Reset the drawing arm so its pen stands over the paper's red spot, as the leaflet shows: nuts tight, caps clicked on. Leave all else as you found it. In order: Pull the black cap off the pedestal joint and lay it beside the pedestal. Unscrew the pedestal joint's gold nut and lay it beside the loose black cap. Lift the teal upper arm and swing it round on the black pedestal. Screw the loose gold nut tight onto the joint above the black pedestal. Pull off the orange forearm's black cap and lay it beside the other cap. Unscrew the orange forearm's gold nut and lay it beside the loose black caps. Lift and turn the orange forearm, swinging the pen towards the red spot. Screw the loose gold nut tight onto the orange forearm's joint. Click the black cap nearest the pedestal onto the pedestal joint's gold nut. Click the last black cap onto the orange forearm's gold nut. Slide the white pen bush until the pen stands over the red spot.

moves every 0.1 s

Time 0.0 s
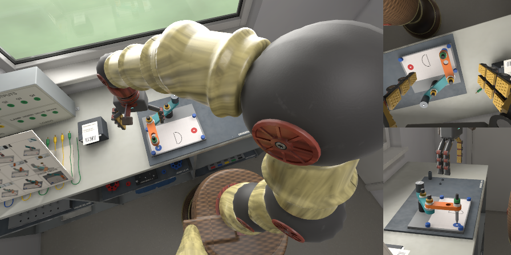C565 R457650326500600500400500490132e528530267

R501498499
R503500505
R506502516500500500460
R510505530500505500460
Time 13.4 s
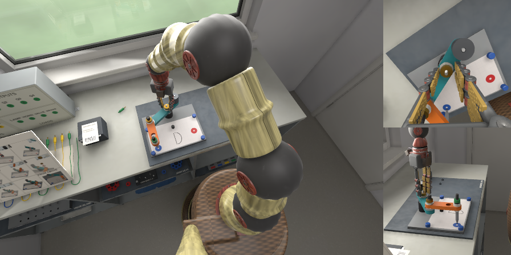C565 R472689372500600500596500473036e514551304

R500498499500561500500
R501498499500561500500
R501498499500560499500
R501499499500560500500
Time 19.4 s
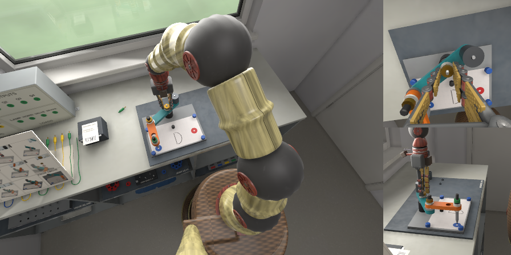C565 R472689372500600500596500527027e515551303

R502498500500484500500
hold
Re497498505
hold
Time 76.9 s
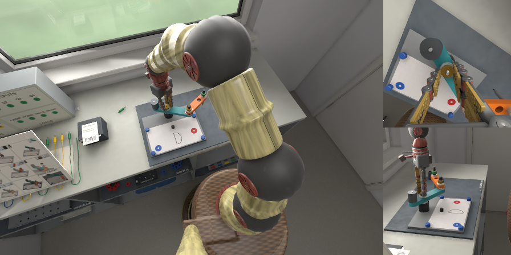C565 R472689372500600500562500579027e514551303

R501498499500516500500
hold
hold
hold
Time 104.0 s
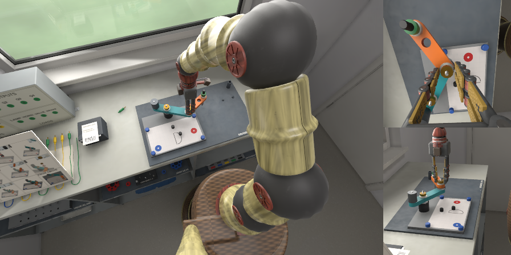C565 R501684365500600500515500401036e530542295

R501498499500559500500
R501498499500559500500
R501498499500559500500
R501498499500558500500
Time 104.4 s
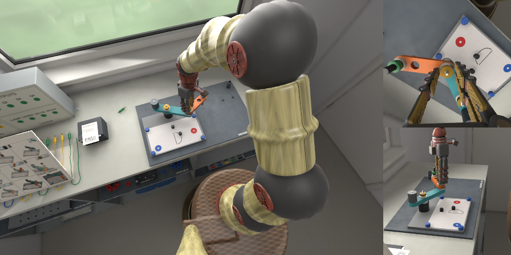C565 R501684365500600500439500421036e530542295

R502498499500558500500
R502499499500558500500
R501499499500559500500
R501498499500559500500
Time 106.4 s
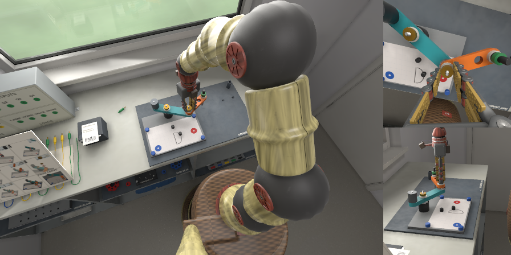C565 R501684365500600499583500556028e530542295

hold
hold
hold
R501498499501478500490
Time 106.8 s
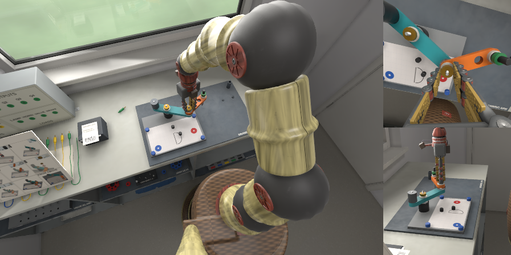C565 R501684365500600499582500557027e530542295

R501498499501455500500
R501498499500442500500
R501498499500442500500
R501498499500442500500
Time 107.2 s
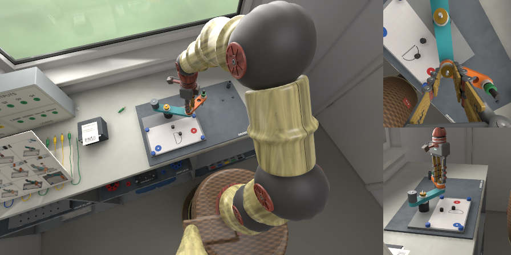C565 R501684365501600500528500596027e530542294

R501498499500442501500
R501498499500441501500
R501498499500441501500
R501498499500441500500
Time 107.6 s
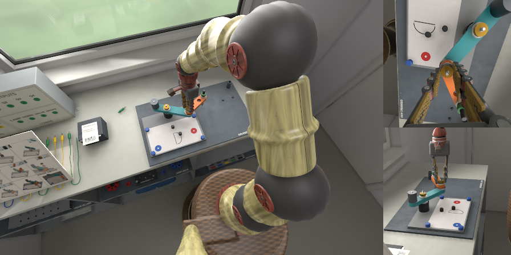C565 R501684365500600500450500586027e530542294

R501498499500442500500
R501498499500442500500
R501498499500442501500
R501498499500441501500
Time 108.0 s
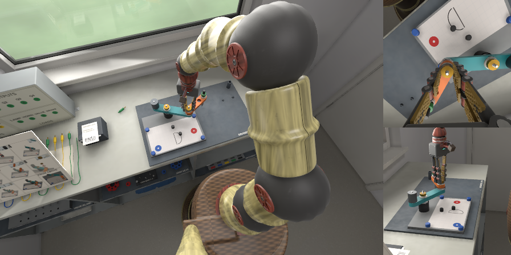C565 R501684365500600500403500524027e530542294

R501498499500441500500
R501498498500441500500
R501498498500442501500
R501498498500441501500
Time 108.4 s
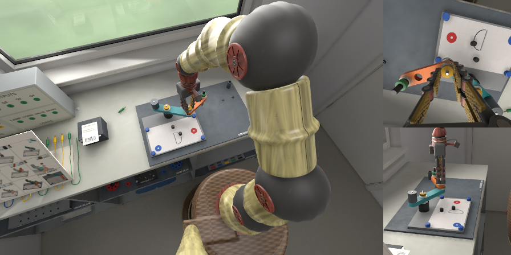C565 R501683365500600500422500438027e530542294

R501498498500441501500
R502498499500441500500
R502498499500442500500
R502498499500442500500
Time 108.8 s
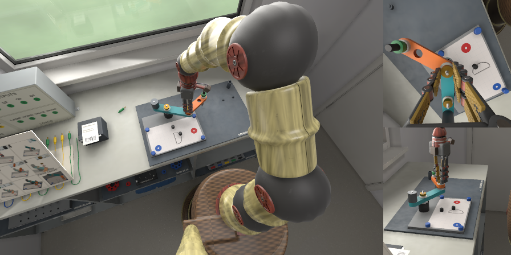C565 R501683365500600500491500400027e530542294

R502498499500441500500
R502498499500441500500
R502498499500441500500
R502498499500442500500
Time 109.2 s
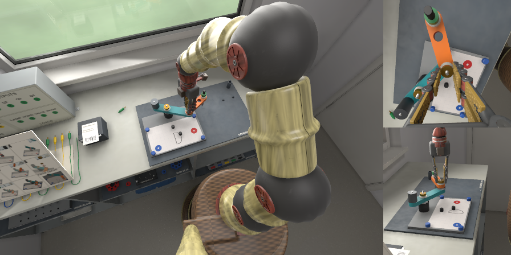C565 R501683365500600500566500425027e530542294

R502498499500445500514
R502498499500464500509
R502498499500485500500
hold
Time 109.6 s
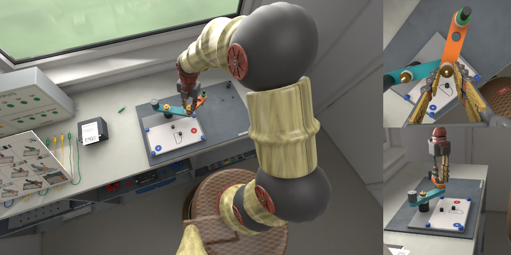C565 R501683365500600500591500459034e530542294

R501498500500500500500
hold
R500499499500504500500
R501499499500523500500
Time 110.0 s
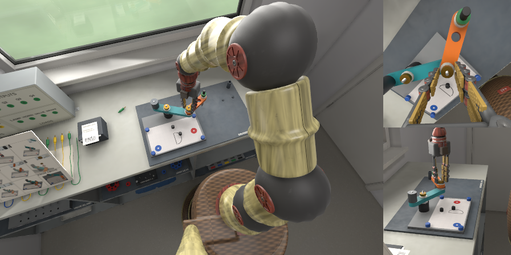C565 R501683365500600500589500455036e530542294

R501498499500543500500
R502498499500555500500
R501498499500558500500
R501499499500559500500
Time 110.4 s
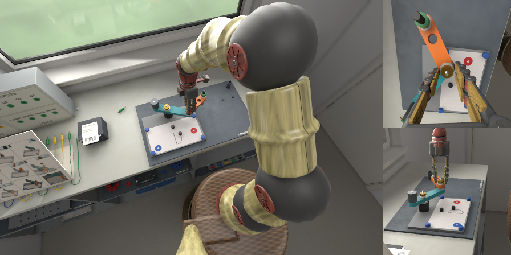C565 R501683365500600500535500406036e530542294

R501498499500559500500
R501498499500559500500
R501498499500558500500
R501499499500558500500
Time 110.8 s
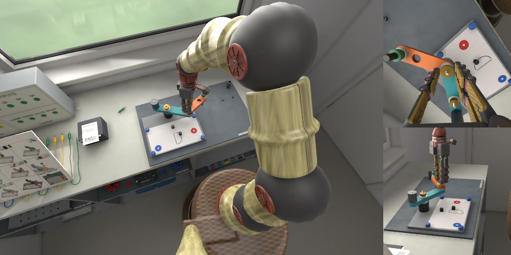C565 R501683365500600500456500410036e530542294

R502499499500558500500
R502498499500559500500
R501498499500559500500
R501498499500559500500
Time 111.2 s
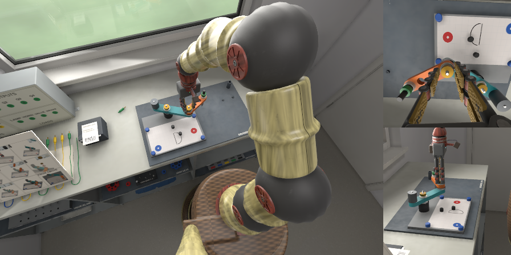C565 R501683365500600500405500470036e530542294

R501499499500558500500
R501498499500558500500
R501498499500558500500
R501498499500559500500
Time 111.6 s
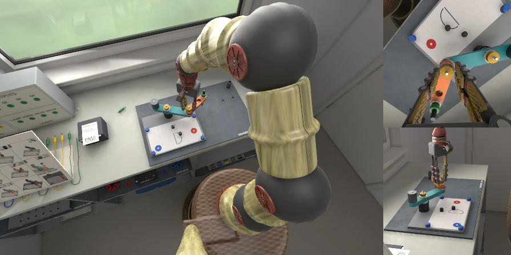C565 R501683365500600500408500539036e530542294

R501499499500559500500
R501499499500559500500
R501498499500558500500
R501498498500558500500
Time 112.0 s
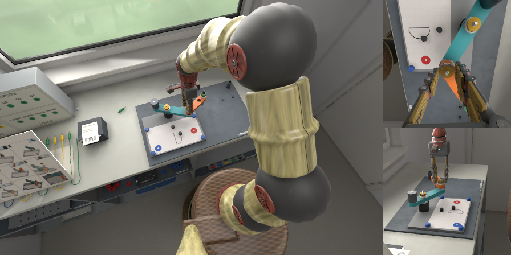C565 R501683365500600500475500597036e530542294

R501498498500558500500
R501499499500559500500
R501498499500559500483
R502498499500558500500
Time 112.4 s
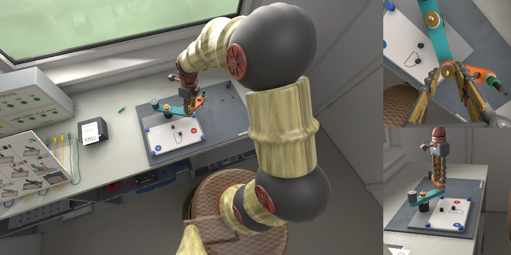C565 R501683365500600499553500585036e530542294

R502498499500554500500
R501499499500536500500
Re496496507
hold
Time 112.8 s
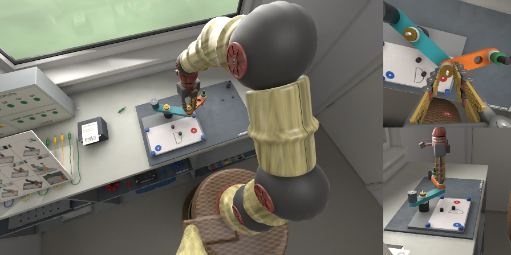C565 R501683365500600499583500556028e530542295

R501499499500500500500
hold
hold
hold
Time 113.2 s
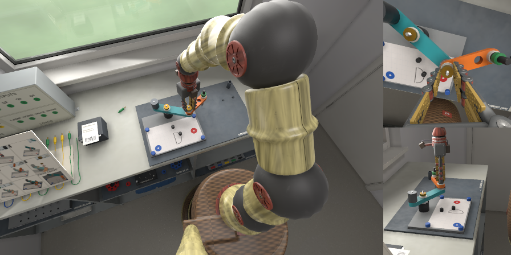C565 R501683365500600499583500556027e530542295

R502498499501477500500
R502498499501455500500
R502498499501442500500
R502498499500442500500
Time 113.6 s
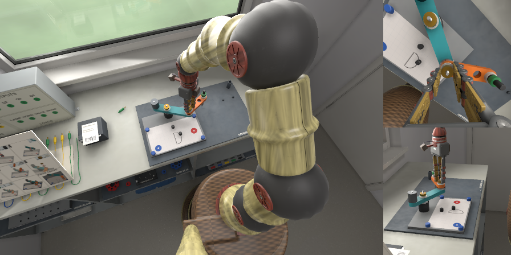C565 R501683365500600500547500588027e530541294

R501498499500441500500
R501498499501441500500
R501498499500441500500
R501498500500442500500
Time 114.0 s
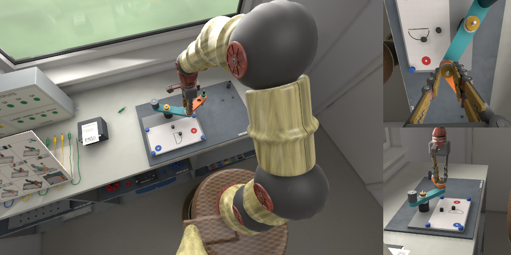C565 R501683365500600500459500591027e530541294

R501498500500442501500
R501498500500441501500
R501498500500441500500
R501498499501441500500
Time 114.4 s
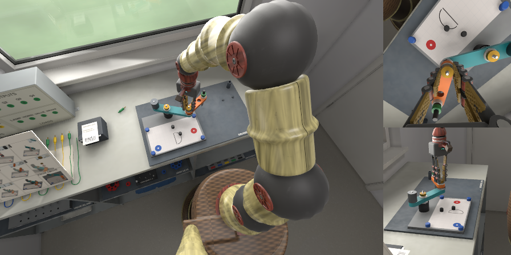C565 R501683365500600500406500533027e530542295

R501498499501442501500
R501498499500442501500
R501498499500441500500
R501499499500441500500
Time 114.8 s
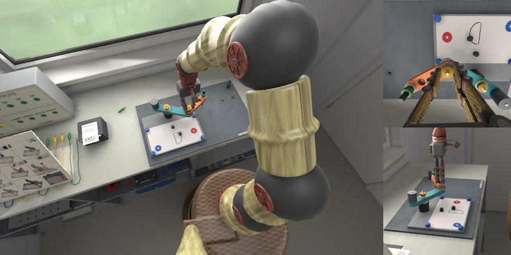C565 R501683365500600500411500454027e530541294

R501499499500441500500
R501498499500442500500
R501498499500442500500
R501498499500442501500
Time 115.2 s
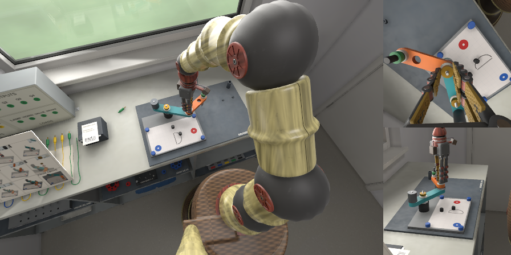C565 R501683365500600500471500404027e530542294

R501498499500441501500
R501498498500441500500
R501498498500441500500
R501498498500441500500
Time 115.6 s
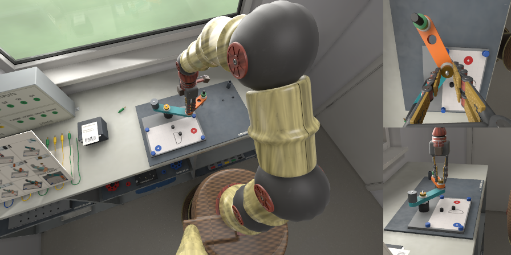C565 R501683365500600500541500409027e530542294

R501498498500442500500
R501499498500445500514
R501499499500464500509
R502499499500485500500
